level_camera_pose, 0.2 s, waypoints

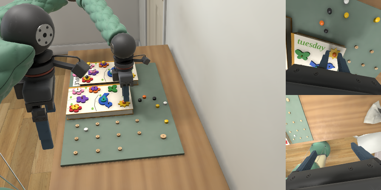R -201 433 536, 0 100 0, 18 0 -98, 110. L -74 705 1037, 0 100 0, 18 0 -98, 27. Camera 775, -1 56 83, 100 1 0
R450608384500600500518500402110 L481676509500600500518500402027

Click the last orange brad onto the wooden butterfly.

L489676517500600500518500402027
